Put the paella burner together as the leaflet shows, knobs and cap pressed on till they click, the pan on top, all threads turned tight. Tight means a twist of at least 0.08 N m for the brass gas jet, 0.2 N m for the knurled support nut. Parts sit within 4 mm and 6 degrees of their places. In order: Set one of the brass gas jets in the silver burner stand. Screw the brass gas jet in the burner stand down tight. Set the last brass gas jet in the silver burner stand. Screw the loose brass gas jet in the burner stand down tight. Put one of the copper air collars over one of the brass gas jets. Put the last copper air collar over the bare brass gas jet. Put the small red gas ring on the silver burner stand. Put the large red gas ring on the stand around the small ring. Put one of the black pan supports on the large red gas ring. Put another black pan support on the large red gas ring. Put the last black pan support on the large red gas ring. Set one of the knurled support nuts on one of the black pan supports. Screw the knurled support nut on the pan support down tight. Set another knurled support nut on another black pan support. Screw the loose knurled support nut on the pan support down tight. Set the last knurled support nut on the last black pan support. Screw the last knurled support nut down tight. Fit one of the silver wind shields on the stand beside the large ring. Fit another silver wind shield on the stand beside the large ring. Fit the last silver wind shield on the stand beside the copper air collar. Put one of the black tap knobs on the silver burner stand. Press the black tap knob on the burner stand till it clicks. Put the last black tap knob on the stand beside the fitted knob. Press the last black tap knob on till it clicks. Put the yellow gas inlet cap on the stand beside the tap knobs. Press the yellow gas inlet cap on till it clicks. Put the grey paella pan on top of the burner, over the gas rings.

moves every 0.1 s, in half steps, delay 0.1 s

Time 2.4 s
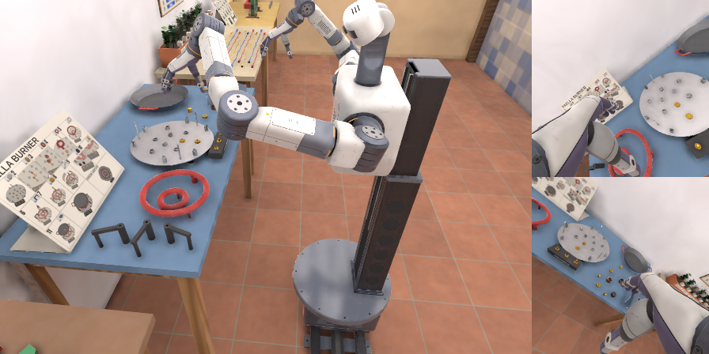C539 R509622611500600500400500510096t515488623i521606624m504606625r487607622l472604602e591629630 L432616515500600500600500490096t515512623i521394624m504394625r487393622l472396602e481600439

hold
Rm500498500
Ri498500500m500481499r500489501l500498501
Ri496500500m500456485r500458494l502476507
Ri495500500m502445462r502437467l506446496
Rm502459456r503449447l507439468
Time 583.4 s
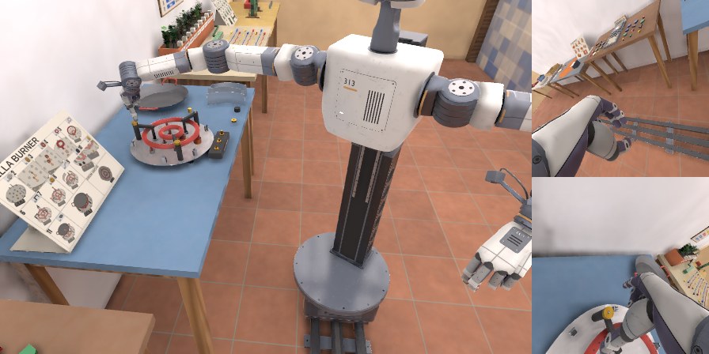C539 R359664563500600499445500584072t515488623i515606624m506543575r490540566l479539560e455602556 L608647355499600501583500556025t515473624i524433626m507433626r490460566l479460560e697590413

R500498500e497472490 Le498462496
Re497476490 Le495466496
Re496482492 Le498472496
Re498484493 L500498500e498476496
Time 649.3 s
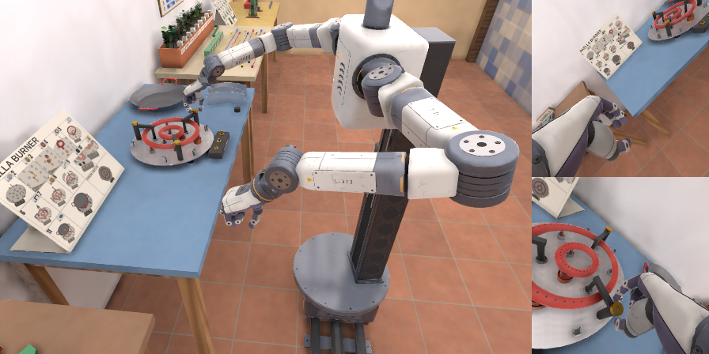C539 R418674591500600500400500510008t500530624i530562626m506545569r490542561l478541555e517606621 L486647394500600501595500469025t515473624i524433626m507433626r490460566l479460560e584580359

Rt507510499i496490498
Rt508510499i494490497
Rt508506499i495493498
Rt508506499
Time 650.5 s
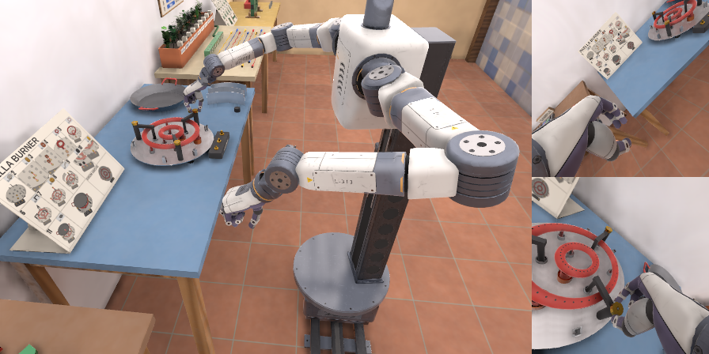C539 R418674591500600500400500510011t514529624i516563626m506545569r490542561l478541555e517606621 L486647394500600501595500469025t515473624i524433626m507433626r490460566l479460560e584580359

Rt501496500i499504500
Ri501504500
Rt495498499i505502499
Rt489502500i511499500
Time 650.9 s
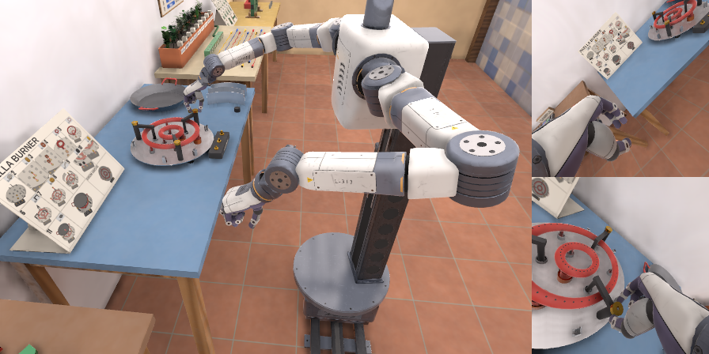C539 R418674591500600500400500510016t515525624i516567625m506545569r490542561l478541555e517606621 L486647394500600501595500469025t515473624i524433626m507433626r490460566l479460560e584580359

Rt485506500i513495500
Rt489507500i510493500
Rt497508499i504492499
Rt504509499i497491498
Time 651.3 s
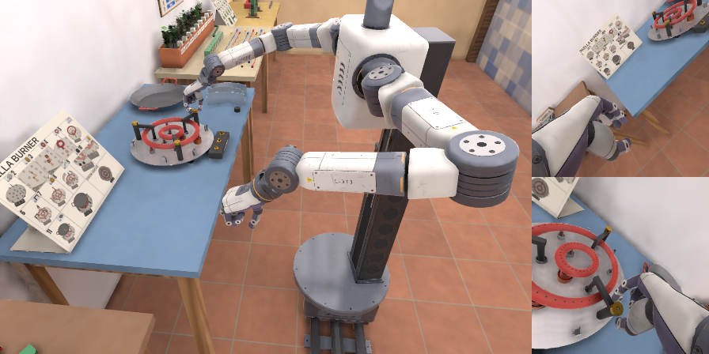C539 R418674591500600500400500510008t500531624i530562625m506545569r490542561l478541555e517606621 L486647394500600501595500469025t515473624i524433626m507433626r490460566l479460560e584580359

Rt507510499i494490498
Rt509507500i495492498
Ri496493498
Rt509506499i496494497
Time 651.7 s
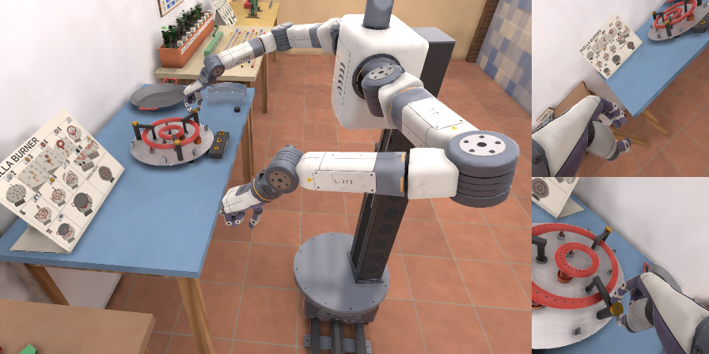C539 R418674591500600500400500510003t503534624i528558625m506545569r490542561l478541555e517606621 L486647394500600501595500469025t515473624i524433626m507433626r490460566l479460560e584580359

Rt509506498i494494497
Rt511506498i494494497
Rt511507498i493493497
Rt511508497i494492497
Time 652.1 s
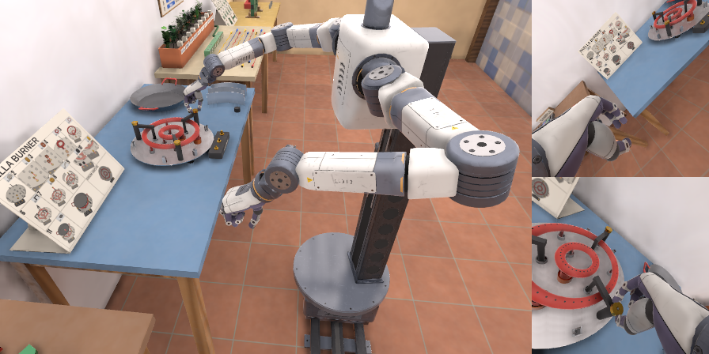C539 R418674591500600500400500510008t507531624i523561625m506545569r490542561l478541555e517606621 L486647394500600501595500469025t515473624i524433626m507433626r490460566l479460560e584580359

Rt510509497i495491497
Rt509510497
Rt504500500i497500500
Rt503497500i499503500
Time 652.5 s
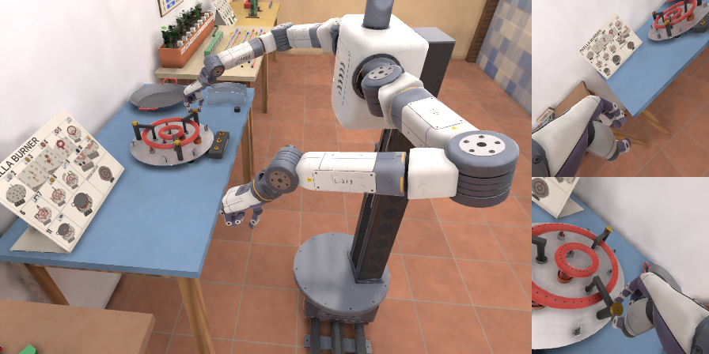C539 R418674591500600500400500510011t515528624i516564626m506545569r490542561l478541555e517606621 L486647394500600501595500469025t515473624i524433626m507433626r490460566l479460560e584580359

Rt501496500i499504500
Rt497497500i503503500
Rt491500500i509500500
Rt486504500i513496500
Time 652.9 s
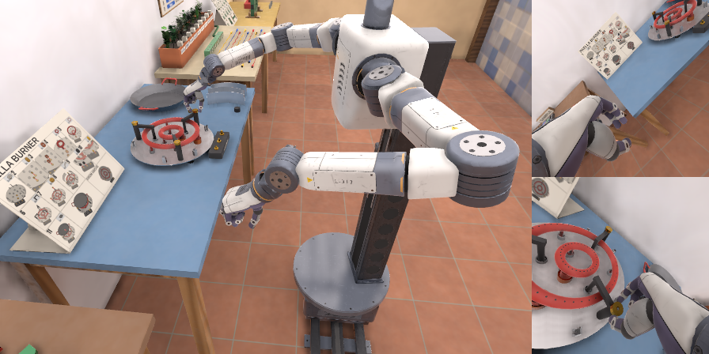C539 R418674591500600500400500510017t514525624i517567626m506545569r490542561l478541555e517606621 L486647394500600501595500469025t515473624i524433626m507433626r490460566l479460560e584580359

Rt487507500i513494500
Rt493508499i506493499
Rt501509499i499492498
Rt507510499i495490498
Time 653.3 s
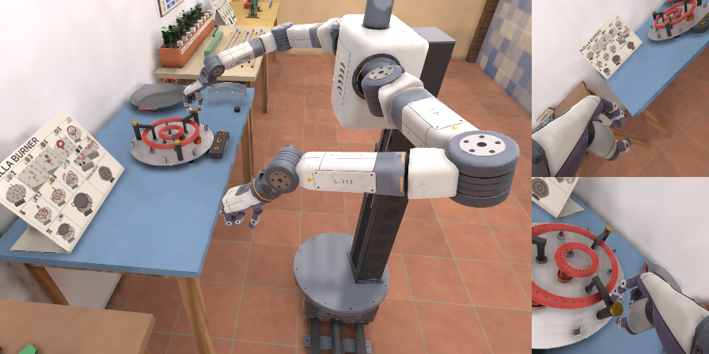C539 R418674591500600500400500510004t501533624i530559625m506545569r490542561l478541555e517606621 L486647394500600501595500469025t515473624i524433626m507433626r490460566l479460560e584580359

Rt508510499i495490498
Rt508506499i495493498
Rt508506499
Rt509506499i494494497
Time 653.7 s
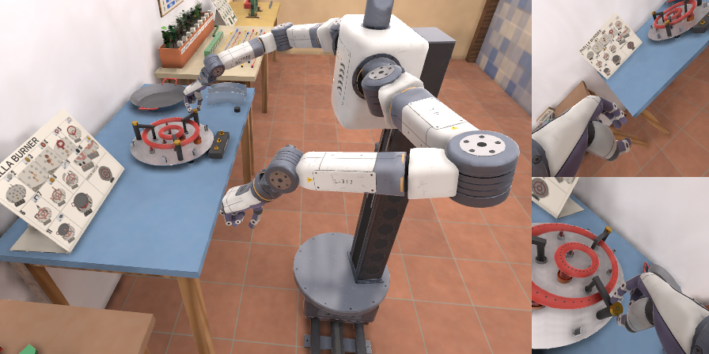C539 R418674591500600500400500510003t503534624i527558626m506545569r490542561l478541555e517606621 L486647394500600501595500469025t515473624i524433626m507433626r490460566l479460560e584580359

Rt510506498i494494497
Rt511507498i494494497
Rt512508498i495493497
Rt511509497i495491497
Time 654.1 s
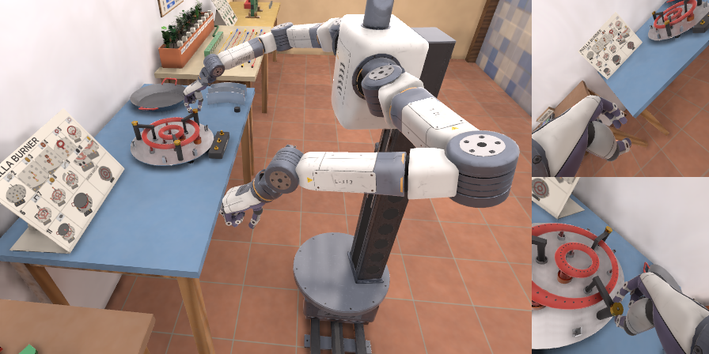C539 R418674591500600500400500510009t509530624i521563625m506545569r490542561l478541555e517606621 L486647394500600501595500469025t515473624i524433626m507433626r490460566l479460560e584580359

Rt510510497i496491497
hold
Rt503507498i499493498
Rt501500499i499500499
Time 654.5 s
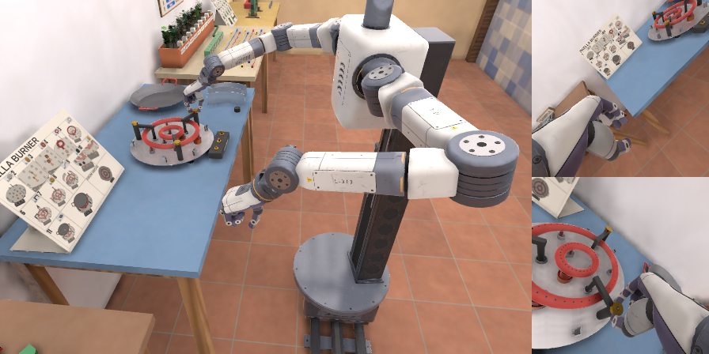C539 R418674591500600500400500510011t515529624i516564625m506545569r490542561l478541555e517606621 L486647394500600501595500469025t515473624i524433626m507433626r490460566l479460560e584580359

Rt501496500i499504500
Ri500504500
hold
hold
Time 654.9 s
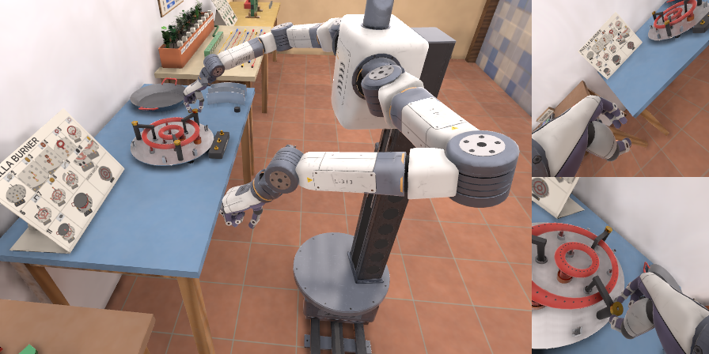C539 R418674591500600500400500510016t516525624i515568625m506545569r490542561l478541555e517606621 L486647394500600501595500469025t515473624i524433626m507433626r490460566l479460560e584580359

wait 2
Rt499500500m500499503r500500502l500499501
Rm500499504r500498504l501498504
Rm500499504
Rt500505500i500496500r500499503
hold
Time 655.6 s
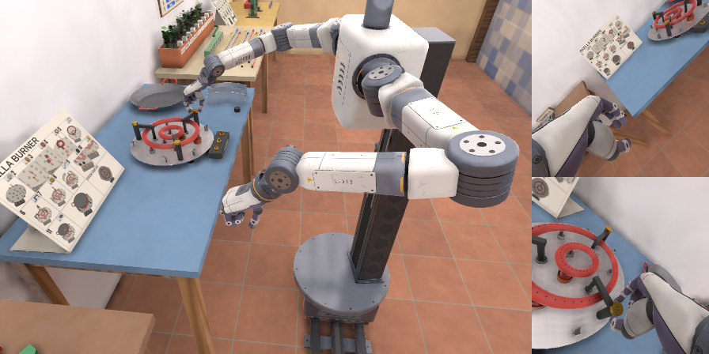C539 R418674591500600500400500510016t515525624i515568625m506544573r490540565l479539559e517606621 L486647394500600501595500469025t515473624i524433626m507433626r490460566l479460560e584580359

Ri500495500
Rt500499500i500495500
Rt500503499i500497499
Rt500507498i501493498m500500498r500500498l500500498
Rt500510498i501493498m500500497r500500497
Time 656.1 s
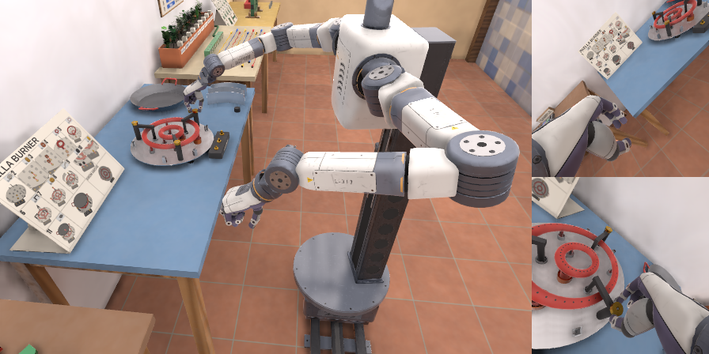C539 R418674591500600500400500510011t515528624i515564625m506544573r490540566l479539559e517606621 L486647394500600501595500469025t515473624i524433626m507433626r490460566l479460560e584580359

Ri501492498m500500497l501500497
Rm500500497r500500497
Rm500500497r500500497l501500498
Rm500500497l500500498
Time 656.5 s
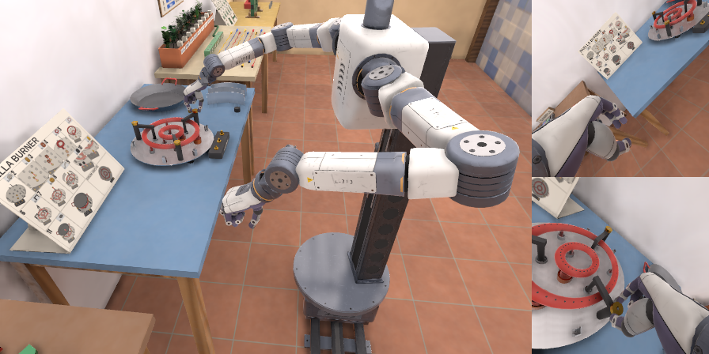C539 R418674591500600500400500510010t515529624i515564625m507544569r490540561l479539556e517606621 L486647394500600501595500469025t515473624i524433626m507433626r490460566l479460560e584580359

Rm500500497r500500497l500500498
hold
Rm500500497r500501497l500501498
hold
Rm500500497l500501498
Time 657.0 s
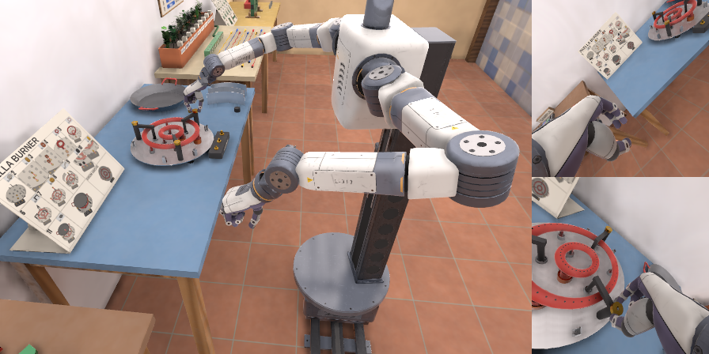C539 R418674591500600500400500510010t515529624i515564625m507544565r491541558l479540553e517606621 L486647394500600501595500469025t515473624i524433626m507433626r490460566l479460560e584580359

Rm500501498r499501498
hold
Rr499501499l500501499
hold
hold
Rr500501499
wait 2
Rt501504499i501496499m500500501r500499501l500500501
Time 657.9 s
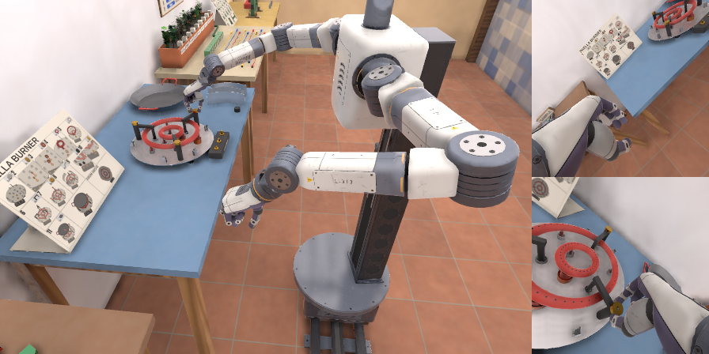C539 R418674591500600500400500510011t515529624i515564625m507545563r490542556l478542551e517606621 L486647394500600501595500469025t515473624i524433626m507433626r490460566l479460560e584580359

Rt500496500i500504500m500500502r500499502l500499502
Rt498495500i501505500m500500503r500499503
Rt493497500i507503500m500500503r500500503l501499502
Rt487502500i512498500r500500502l501500502
Rt486506500i514494500m500500502r500500502
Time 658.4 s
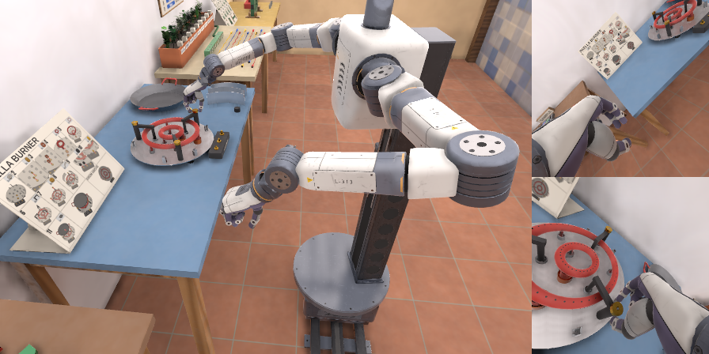C539 R418674591500600500400500510016t509525624i522568626m507545567r490541559l478541554e517606621 L486647394500600501595500469025t515473624i524433626m507433626r490460566l479460560e584580359

Rt490508500i509492500
Rt498509500i502492499m500500502l500500501
Rt505510499i496490498r500500501
Rt509510499i494490497
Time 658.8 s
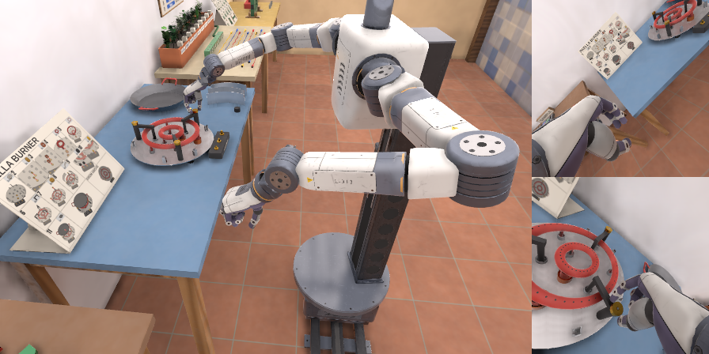C539 R418674591500600500400500510002t501535624i529558625m507545569r490541561l478541555e517606621 L486647394500600501595500469025t515473624i524433626m507433626r490460566l479460560e584580359

Rt509506499i495493498
Rl501500501
Rt509505499i495494498
Rt509505499i494494498m500500501
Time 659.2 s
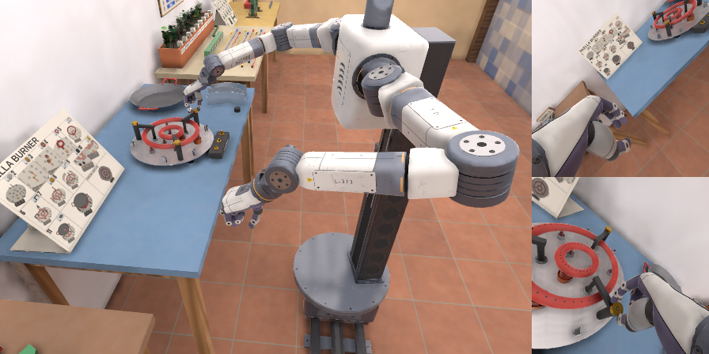C539 R418674591500600500400500510003t503534624i527559625m507545569r490541561l479541556e517606621 L486647394500600501595500469025t515473624i524433626m507433626r490460566l479460560e584580359

Rt511506498i494494497r500499501
Rt512507498i494494497
Rt511508498i494493497
Rt510509497
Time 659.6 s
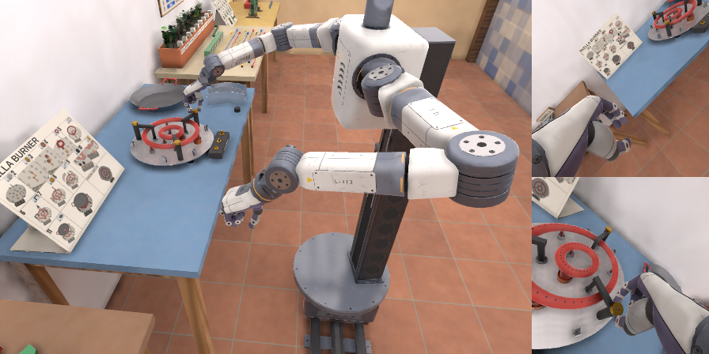C539 R418674591500600500400500510009t510530624i520563626m507545570r490540562l479541556e517606621 L486647394500600501595500469025t515473624i524433626m507433626r490460566l479460560e584580359

Rt509510497i497491497
Rt504499500i497501500
Rt502496500i498504500
Rt500496500i499505500
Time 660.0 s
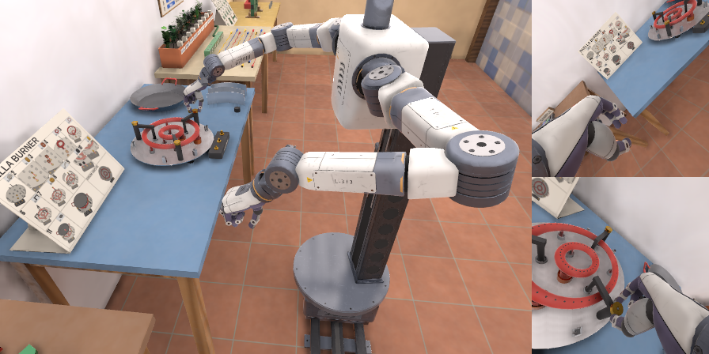C539 R418674591500600500400500510014t515526624i515566626m507545570r490540562l479541556e517606621 L486647394500600501595500469025t515473624i524433626m507433626r490460566l479460560e584580359

Rt496497500i504503500
Rt490501500i510500500
Rt486505500i514495500
Rt487508500i512493500
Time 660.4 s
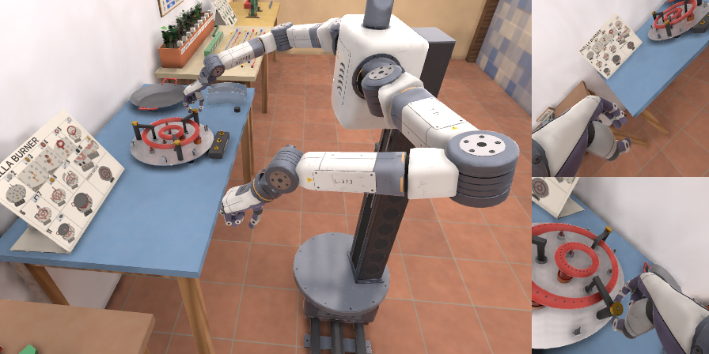C539 R418674591500600500400500510015t506526625i525567626m507545570r490540562l479541556e517606621 L486647394500600501595500469025t515473624i524433626m507433626r490460566l479460560e584580359

Rt494508500i505492500
Rt502510499i498491498
Rt508511499i494489497
Rt510507500i495492498
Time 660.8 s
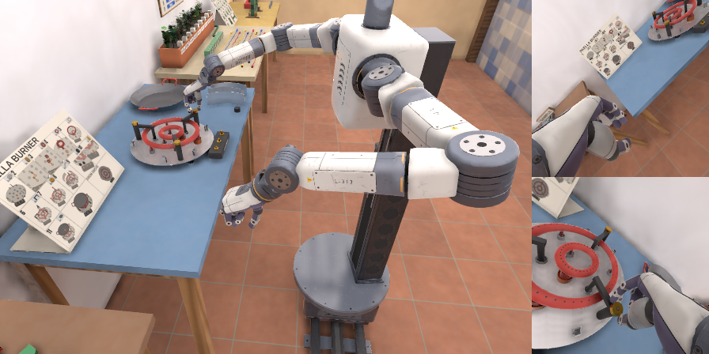C539 R418674591500600500400500510001t501535624i529558625m507545570r490540562l479541556e517606621 L486647394500600501595500469025t515473624i524433626m507433626r490460566l479460560e584580359

hold
Rt509505499i495494498
Rt509505498i494494497
Rt511505498i494494497
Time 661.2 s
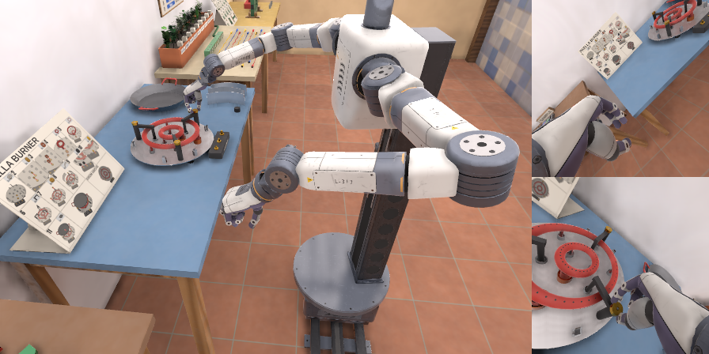C539 R418674591500600500400500510005t504533624i525560626m507545570r490540562l479541556e517606621 L486647394500600501595500469025t515473624i524433626m507433626r490460566l479460560e584580359

Rt511506498i494494497
Rt511507498i494493497
Rt511509497i495492497
Ri496491497
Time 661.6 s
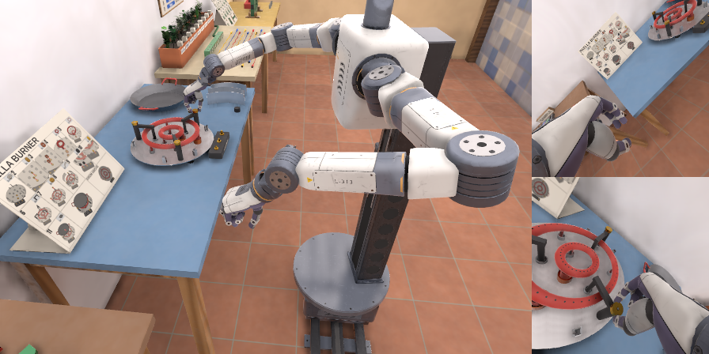C539 R418674591500600500400500510010t511529625i518563626m507545570r490540562l479541556e517606621 L486647394500600501595500469025t515473624i524433626m507433626r490460566l479460560e584580359

Rt505500500i497501500
Rt502497500i498503500
Rt501496500i499505500
Rt498497500i502504500
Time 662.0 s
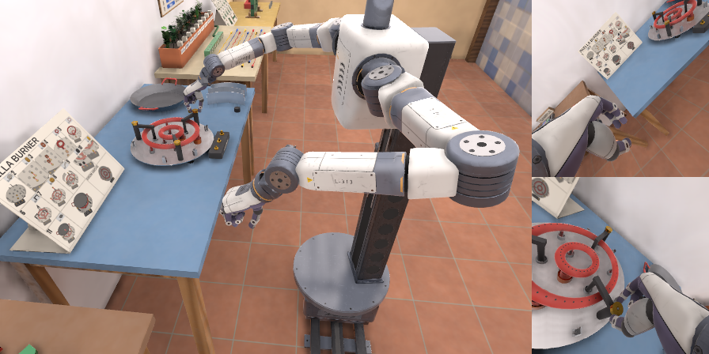C539 R418674591500600500400500510016t515526624i515567625m507545570r490540562l479541556e517606621 L486647394500600501595500469025t515473624i524433626m507433626r490460566l479460560e584580359

Rt492499500i508501500
Rt487504500i513496500
Rt486507500i513493500
Rt492508500i508493500
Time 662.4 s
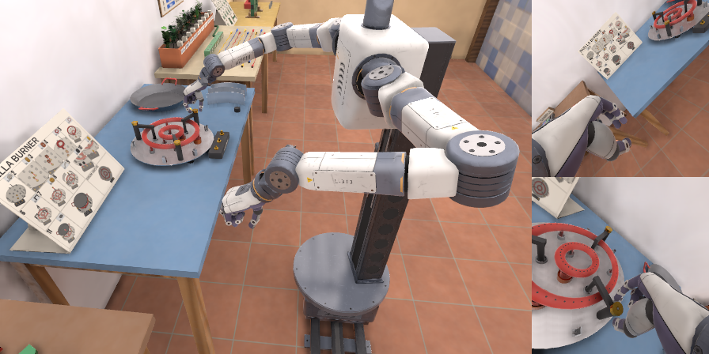C539 R418674591500600500400500510010t500529625i530563626m507545570r490540562l479541556e517606621 L486647394500600501595500469025t515473624i524433626m507433626r490460566l479460560e584580359

Rt500509500i501492499
Rt506510499i495490498
Rt508510499i494490497
Rt508506499i495493498
